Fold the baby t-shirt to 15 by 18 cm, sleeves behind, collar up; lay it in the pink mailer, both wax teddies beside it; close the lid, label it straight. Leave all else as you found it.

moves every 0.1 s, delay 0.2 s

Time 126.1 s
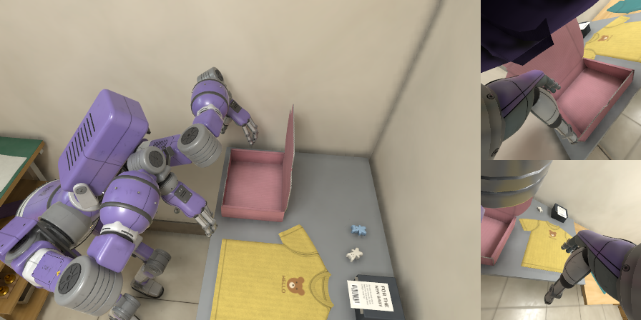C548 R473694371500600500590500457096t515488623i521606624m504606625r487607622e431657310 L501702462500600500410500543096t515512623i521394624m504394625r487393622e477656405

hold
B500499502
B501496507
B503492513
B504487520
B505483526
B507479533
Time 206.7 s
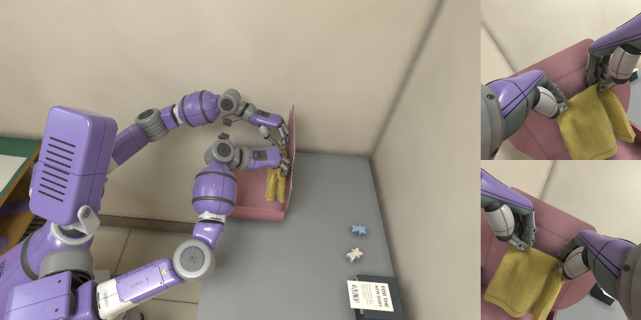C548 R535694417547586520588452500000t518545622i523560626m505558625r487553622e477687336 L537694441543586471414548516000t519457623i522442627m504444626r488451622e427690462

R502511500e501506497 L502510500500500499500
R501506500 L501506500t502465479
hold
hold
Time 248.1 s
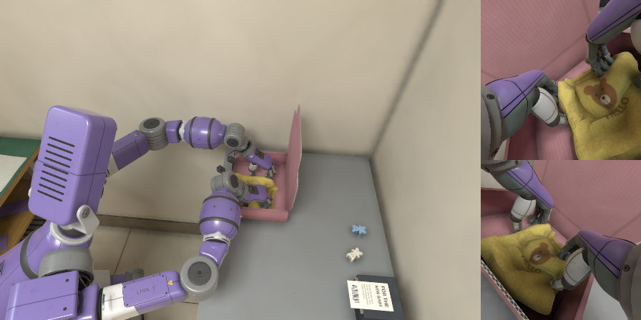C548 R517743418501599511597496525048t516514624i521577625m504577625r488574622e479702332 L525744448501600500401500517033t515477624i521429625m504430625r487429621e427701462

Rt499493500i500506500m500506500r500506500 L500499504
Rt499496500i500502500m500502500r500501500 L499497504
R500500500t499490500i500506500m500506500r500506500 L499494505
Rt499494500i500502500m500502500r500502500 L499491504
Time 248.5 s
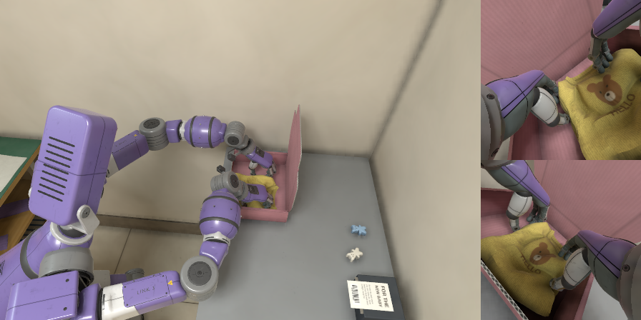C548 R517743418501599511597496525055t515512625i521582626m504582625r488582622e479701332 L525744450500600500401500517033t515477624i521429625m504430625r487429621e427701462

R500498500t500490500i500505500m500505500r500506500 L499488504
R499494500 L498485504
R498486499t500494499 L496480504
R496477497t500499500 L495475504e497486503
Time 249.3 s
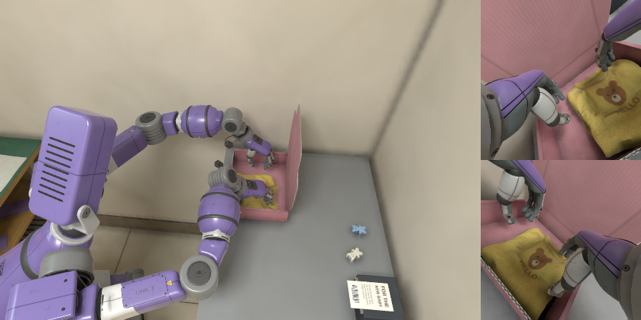C548 R516734417501599511597496525074t515500624i521589626m504589625r488590622e479697331 L522731454501600500401501517033t515477624i521429625m504430625r487429621e425694464

R488475495495504501500e497480506 L488477504500497500500
R487476494495504501500e496479505 L486478503500497500500
R486478494495503501500 L485479503500497501500
R486481495496503500500 L486482502500498500500
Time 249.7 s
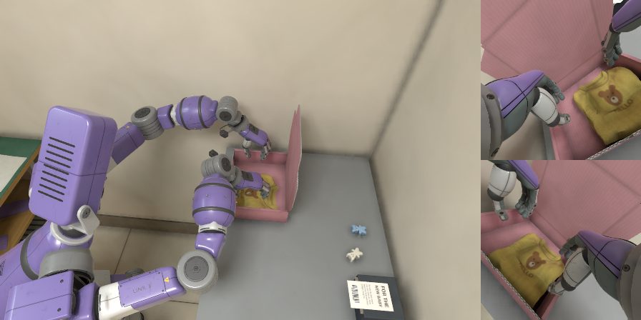C548 R512722414501600507598497522070t515504624i521589626m504589625r488590622e479690331 L518720456501600500401501514033t515477624i521429625m504430625r487429621e422690466

R490487495497502500500 L489489502500498500500
R493489496498502501500 L493491501
L496495500
hold
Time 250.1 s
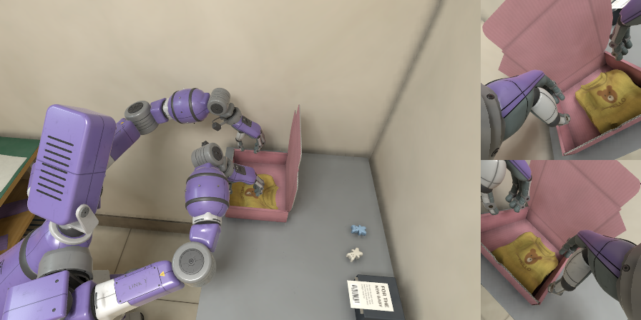C548 R506714412501600501598499518070t515504624i521589626m504589625r488590622e477684333 L512712457501600500401501510033t515477624i521429625m504430625r487429621e418687469

hold
hold
R502506501r500499500
R504512503500499500500t500501500
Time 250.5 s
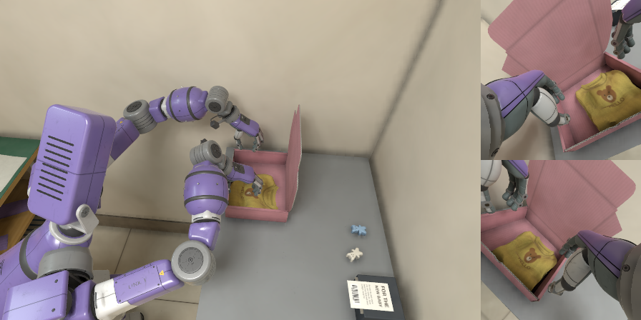C548 R505712411500600500599500516070t515504624i521589626m504589625r488590622e477683333 L511711457501600500401501510033t515477624i521429625m504430625r487429621e417686469

R507519506500498500500i500499500m500499500
R509523509500498499500t500502500m500498500r500498500
R509525510500498499500t500505500i500498500
R509524512500498500500t500502500m500498500
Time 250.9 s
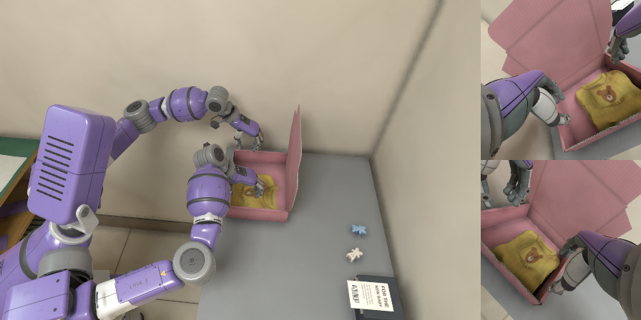C548 R508718413500600500598500518069t515505624i521589626m504589625r488589622e477686334 L511711457501600500401501510033t515477624i521429625m504430625r487429621e417686469

R509522515t500504500i500498500r500499500e496507512
R510520517t500501500i500498500m500498500r500498500e494503516
R509519518t500504500m500499500e493504518
R508519519t500499500
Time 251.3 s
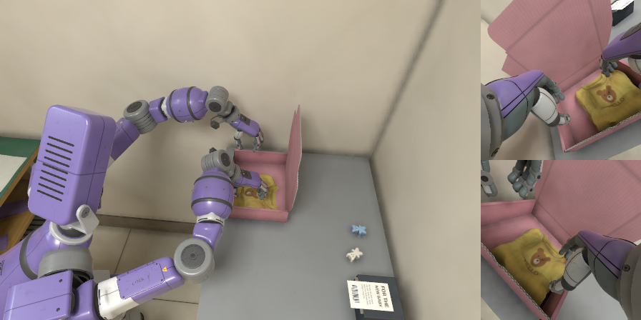C548 R512728418500600500598500520064t515508624i521587626m504587625r488588622e476691338 L511711457501600500401501510033t515477624i521429625m504430625r487429621e417687469

R506519515t500499500
R504518511
R502516506
R501511503
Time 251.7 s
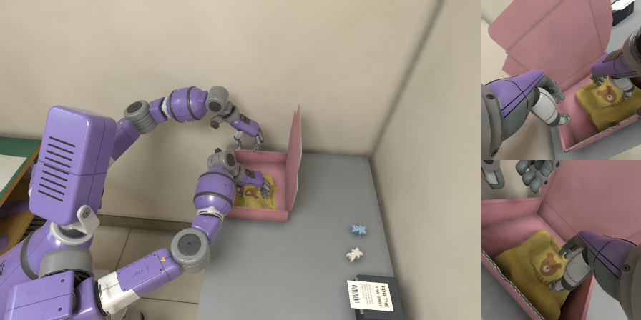C548 R515736425500600500598500520062t515509624i521585626m504586625r488586622e473693346 L511711457501600500401501510033t515477624i521429625m504430625r487429621e417687469

R500506502
hold
hold
hold
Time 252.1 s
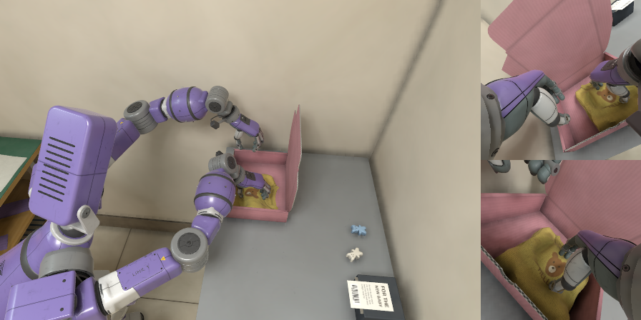C548 R515741427500600500598500520063t515508624i521585626m504586625r488586622e472696348 L511711457501600500401501510033t515477624i521429625m504430625r487429621e417687469

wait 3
R500501500
R500502500
hold
R500501500
R500501500
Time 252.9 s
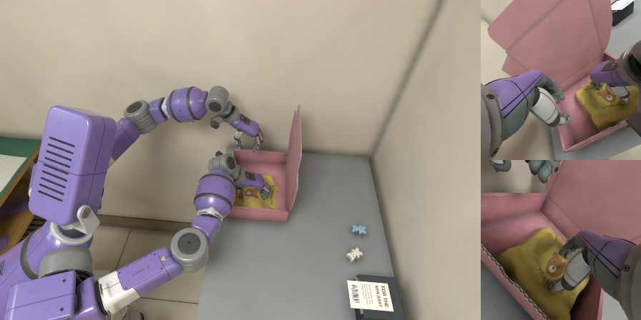C548 R515741427500600500598500520063t515508624i521585626m504586625r488586622e472696348 L511711457501600500401501510033t515477624i521429625m504430625r487429621e417687469

R500502500
hold
R500502500
hold
hold
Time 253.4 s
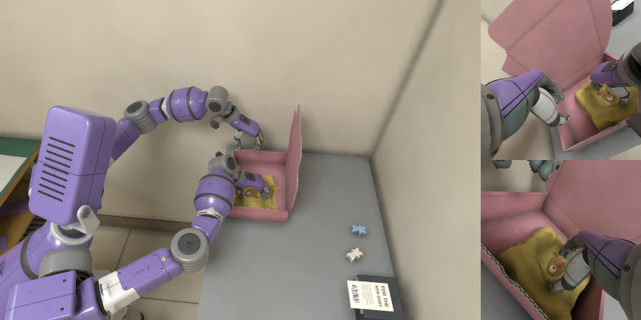C548 R515741427500600500598500520063t515508624i521585626m504586625r488586622e472697348 L511711457501600500401501510033t515477624i521429625m504430625r487429621e417687469

R501501499
R501502498500501500500
R501502498
R502501497500501500500
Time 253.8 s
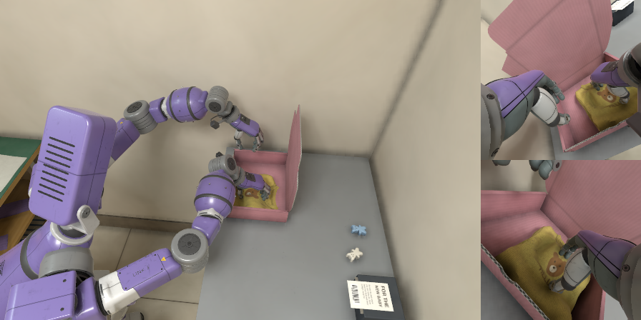C548 R515742427500600500598500520063t515508624i521585626m504586625r488586622e472697348 L511711457501600500401501510033t515477624i521429625m504430625r487429621e417687469

R502500497500502500500
R502501497
R502501498500501500500
R502502497500501500500
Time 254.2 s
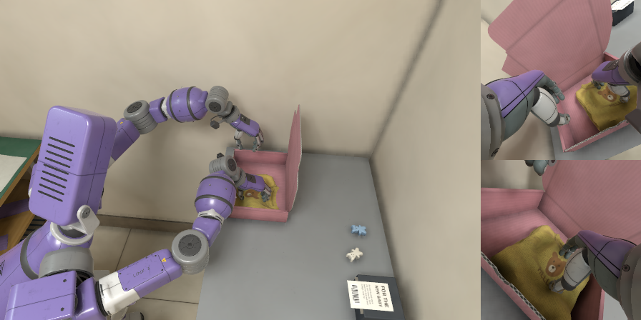C548 R516742426500600500598500518063t515508624i521585626m504586625r488586622e472697347 L511711457501600500401501510033t515477624i521429625m504430625r487429621e417687469

R502501497500501500500
R502501497500501500500
R502501497500502500500
R501501497
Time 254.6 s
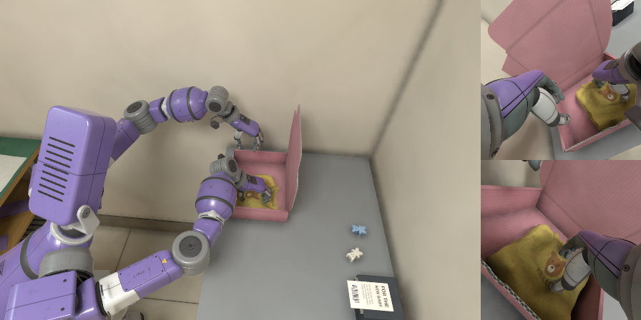C548 R517743424500600500599500516063t515508624i521585626m504586625r488586622e472698347 L511711457501600500401501510033t515477624i521429625m504430625r487429621e417687469

R501501497500501500500
R502501497500501500500
R502501497500502500500
R502501497
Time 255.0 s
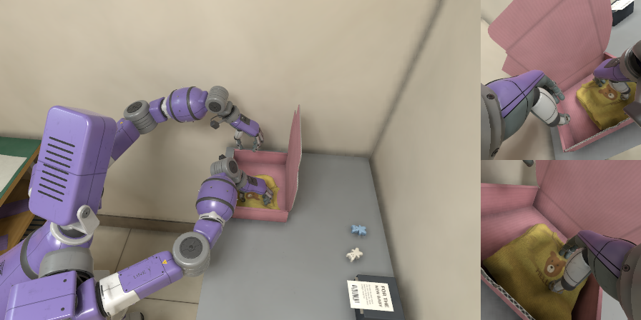C548 R517743423500600500599500514063t515508624i521585626m504586625r488586622e473698346 L511711457501600500401501510033t515477624i521429625m504430625r487429621e417687469

hold
hold
R500501499
Rt499501501
hold
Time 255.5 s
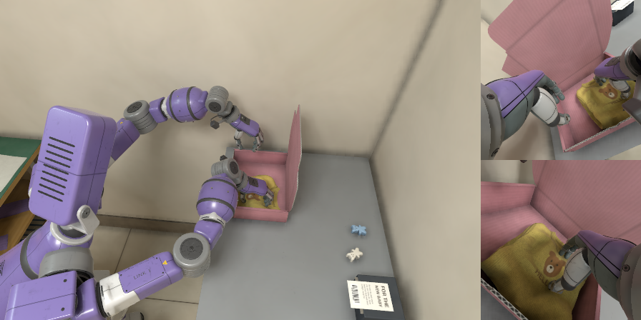C548 R518743422500600500599500513063t516508624i521585626m504586625r488586622e473698345 L511711457501600500401501510033t515477624i521429625m504430625r487429621e417687469

hold
Rt498499500
R500499500t499503500i500498500m500499500r500494500 Li500499500m500499500
R500495500t500508499i500495500m500497500
R500490500t500510499i500494500 L501501500501500500500t500501500i500498500m500498500r500499500
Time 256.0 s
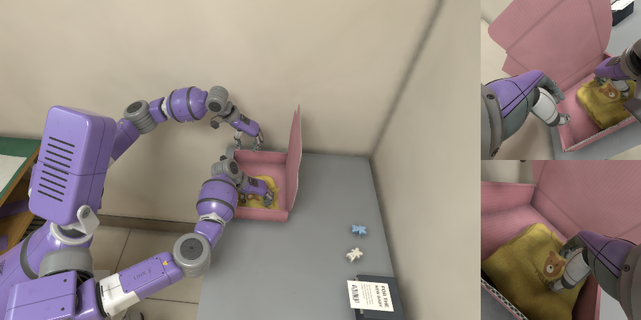C548 R518743422500600500599500513063t516508625i521585626m504586625r488586622e473698345 L511711457501600500401501510033t515477624i521429625m504430625r487429621e417687469

R500484499500499500500t500507499m500496499r500497500 L502503501i500499500
R499480499t500504500i500496500m500495500r500495500 L502504501502500500500t500502500i500498500m500498500r500498500
R499479498500499500500t499492500i500505500m500502500r500505500 L503506500i500499500
R498479496500498500500t499490500i500507500m500505500r500508500e503484496 L503507500502500500500t500504500i500497500m500497500r500496500
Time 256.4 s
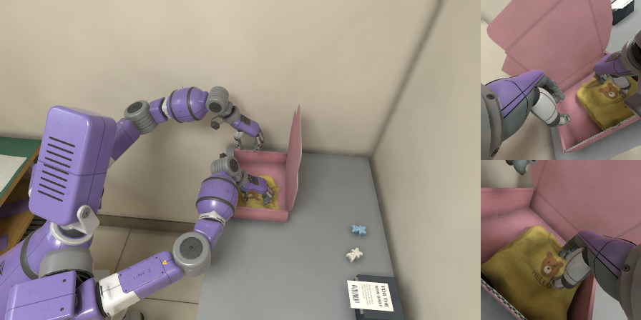C548 R518739422500600500599500513050t516517624i521580626m504583625r488580622e473696345 L511712457501600501401501510035t515478624i521428626m504428625r487428621e417687469

R497480492499497500500m500506500e504482489 L503511501503500500500t500503500e500501500
R495479487500496500500t500496500e506483482 L504515500503500500500t500504500i500497500m500497500r500496500e501502501
R493479481500495500500e509486474 L505518501503501499500t500503500i500497500m500497500r500497500e500505500
R492480476500495501500 L505523500503501499500t500503500i500497500m500497500r500497500
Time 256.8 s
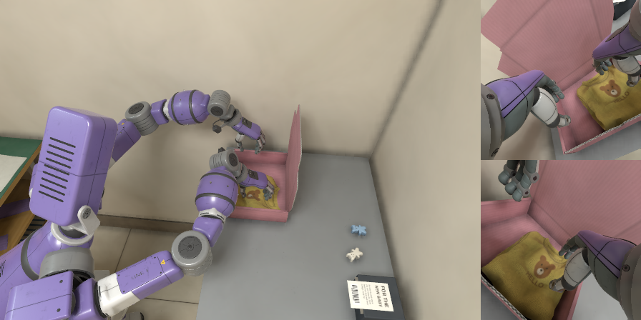C548 R517730420500600500599500516062t515509624i521585626m504585625r488586622e474690342 L513715457501600505401500510041t515481624i521425626m504425625r487424621e418688469

R492482475500496501500 L505525501503501500500t500504500i500496500m500496500r500497500
R492483477500496500500 L505525501503501500500r500497500
R493487480499495500500 L505525500503501500500t500503500i500497500
R493488482499495501500 L505524500503501499500t500502500i500498500m500498500r500498500
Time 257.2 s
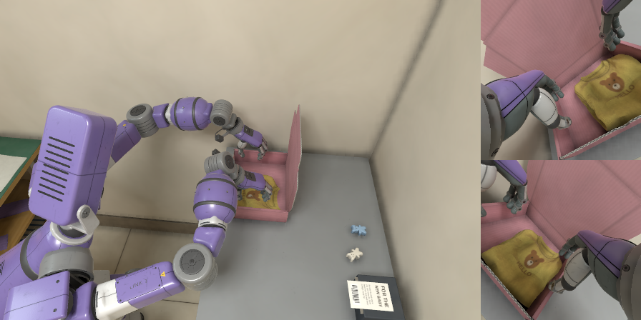C548 R514722411500600500597500523064t515507624i521586626m504586625r488587622e478685331 L515724458501600509401500511048t515485624i521422626m504421626r487421621e418691469

R493490483500496501500 L504524500503501499500
R494491484500496500500 L503523501t501502500i500499500m500498500r500498500
R496493488500496500500 L502520500502500500500
R496495492 L501517500502500500500
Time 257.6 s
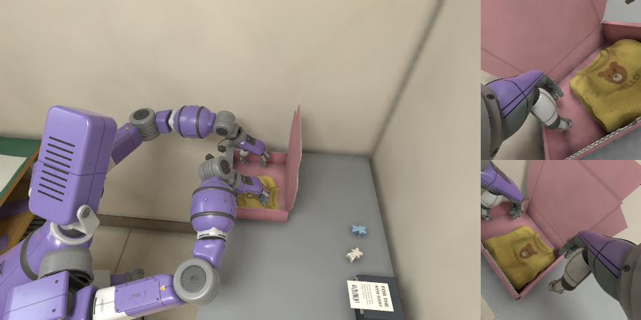C548 R510716402500600500596500529064t515507624i521586626m504586625r488587622e480683321 L517735458502599513401500513054t514487624i521419626m504419626r487418621e419695468

R497497496 L501513499
R499498498 L500509498e498500501
Re499495498 L500506498
R500500499 L500503499e500500500
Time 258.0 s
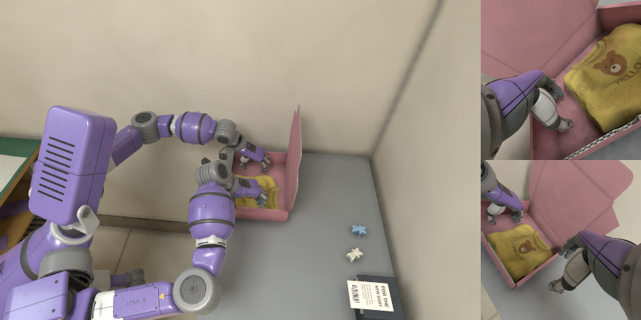C548 R509714399500600500595500533064t515507624i521586626m504586625r488587622e481683317 L518742458502599516401500513056t515489624i521418626m504418625r487417621e420699468

hold
hold
R500498500500499500500
hold
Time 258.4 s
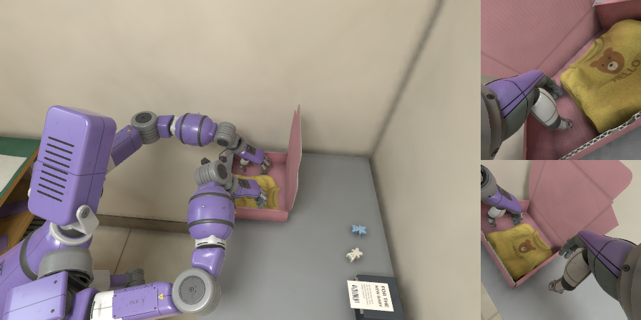C548 R509714398500600500595500533064t515507624i521586626m504586625r488587622e481683316 L517744457502599516401500513056t515489624i521418626m504418625r487417621e420698468

hold
L500500497
L500500494
L501500493
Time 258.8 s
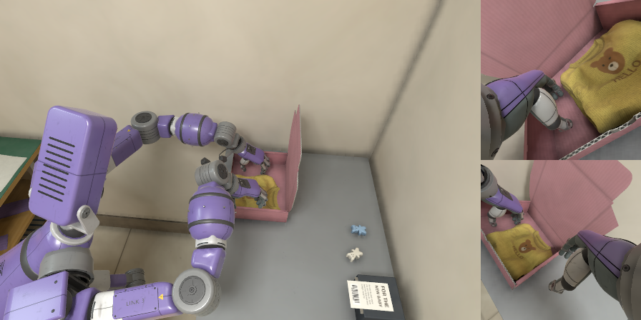C548 R509714398500600500594500533064t515507624i521586626m504586625r488587622e481682316 L518744458502599516401500513056t515489624i521418626m504418625r487417621e419698468

L501500494
L501500494
L501500493
L501500493
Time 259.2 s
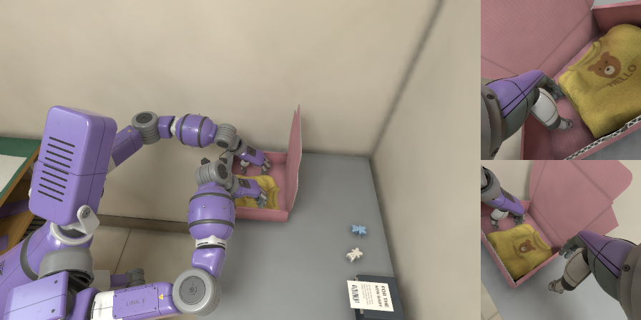C548 R509714398500600500594500533064t515507624i521586626m504586625r488587622e481682316 L518744455502599516401500513056t515489624i521418626m504418625r487417621e420698468

L500500493
L500500493
L501500494
L501500494
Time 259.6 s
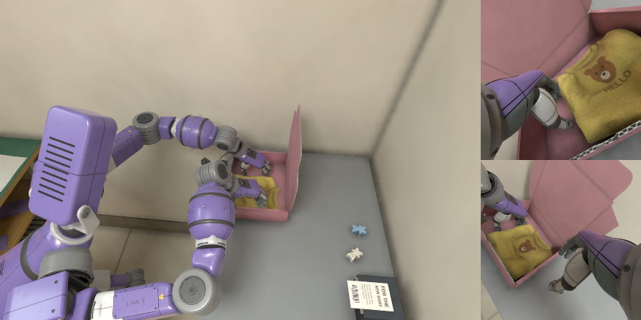C548 R509714398500600500594500533064t515507624i521586626m504586625r488587622e481682316 L518744452502599516401500513056t515489624i521418626m504418625r487417621e421698467

L501500493
L500500493
L500500493
L501500494
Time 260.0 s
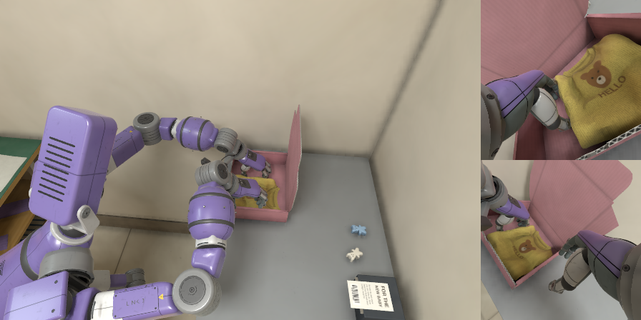C548 R509714398500600500594500533064t515507624i521586626m504586625r488587622e481682316 L518744449502599516401500513056t515489624i521418626m504418625r487417621e422698467

L501500494
L501500493
L501500494
L500500496
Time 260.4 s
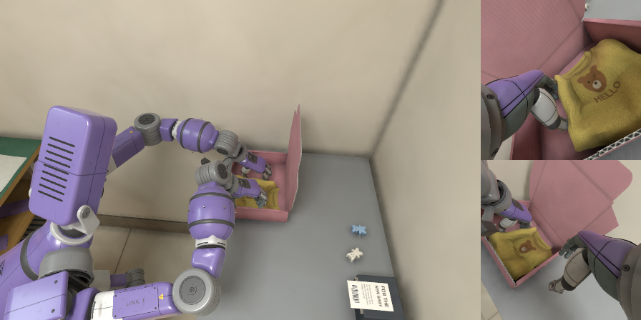C548 R509714398500600500594500533064t515507624i521586626m504586625r488587622e481682316 L519744447502599516401500513056t515489624i521418626m504418625r487417621e423698466

hold
hold
hold
hold
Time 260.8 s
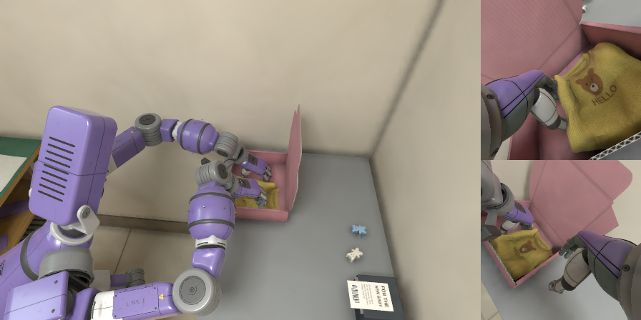C548 R509714398500600500594500533064t515507624i521586626m504586625r488587622e481682316 L519744445502599516401500513056t515489624i521418626m504418625r487417621e423699466

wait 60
R500500500500499500500 L501500503
R501500500500497500500 L501500507
R501500501500495500500 L501500511
R501500502500493500500 L500500514
R502500503500492500500 L500499514
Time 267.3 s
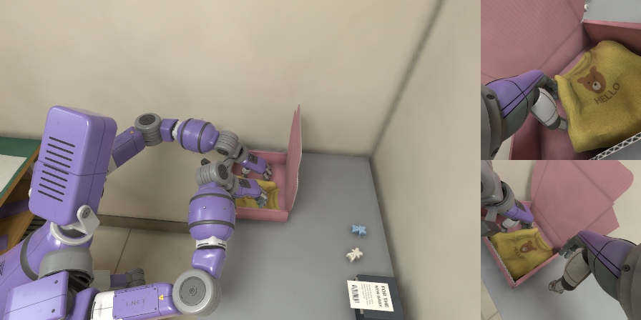C548 R509714398500600500593500536064t515507624i521586626m504586625r488587622e481683316 L519744447502599516401500513056t515489624i521418626m504418625r487417621e423699466

R502500503500492500500 L500498512t500499500m500501500r500501500
R502500504500491500500 L501497512
R503500505500490500500 L500496511499500500500r500502500e497496502
R504501507500488500500 L499493511498499500500t500495500i500503500m500501500r500506500e497494502
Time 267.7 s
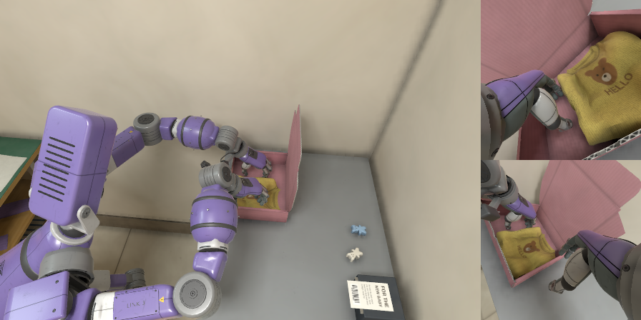C548 R510714399500600499588500547064t515507624i521586626m504586625r488587622e481684315 L519743452502599516401500513055t515489624i521418626m504418625r487417621e422699467

R504501509500487500500 L499489511497499500500t500498500i500502500m500502500r500502500
R505501511501486500500 L498485509497499500500t500496500i500502500
R506502512501486500500t500499500i500501500r500501500 L497484507497499501500t500491499i500505499m500504499r500500501
R505502513500487500500 L496481505t500499500i500501500m500501500r500501500
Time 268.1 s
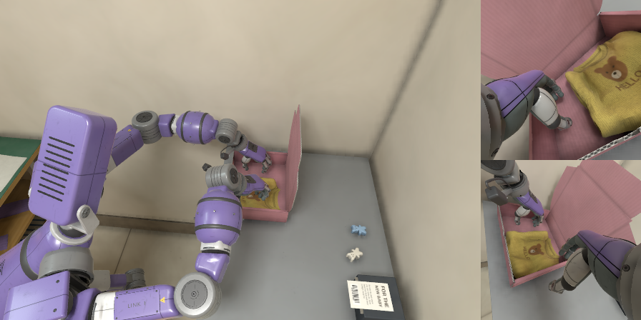C548 R511714403500600499578500562064t515507624i521586626m504586625r488587622e481685315 L519740457502599512401501512051t516485624i521420626m504419626r487421621e421697467

R505503513500487500500 L495479503497500500500t500493499i500505499m500503499r500503500
R505503514500487500500 L494475502497499500500t499502500i500501500m500502500
R506504515500487500500m500501500 L494473502497499501500t500497500i500502500m500501500r500503500
R506505516500487500500 L493473502497499501500t500490499i500505500m500503500
